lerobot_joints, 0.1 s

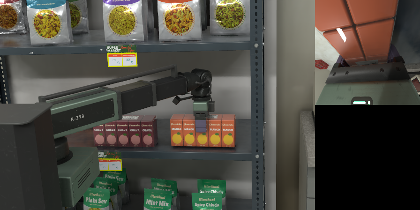R joints 37 131 131 0 -90 53, 583 -395 78, 0 0 -100, 100 1 0, 77. Torso joints 692. Base. Camera -1289 -666 712, 94 22 -28, 21 -98 -6
{"j1.pos": 36.5, "j2.pos": 131.3, "j3.pos": 131.3, "j4.pos": -0.2, "j5.pos": -90.1, "j6.pos": 52.8, "grip.pos": 82, "t1.pos": 691.6, "forward.pos": 0.0, "left.pos": 0.0, "turn_left.pos": 0.0}

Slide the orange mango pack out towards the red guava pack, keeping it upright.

{"j1.pos": 36.5, "j2.pos": 130.5, "j3.pos": 130.5, "j4.pos": -0.2, "j5.pos": -90.0, "j6.pos": 52.8, "grip.pos": 71, "t1.pos": 687.6, "forward.pos": 0.0, "left.pos": 0.2, "turn_left.pos": 0.0}
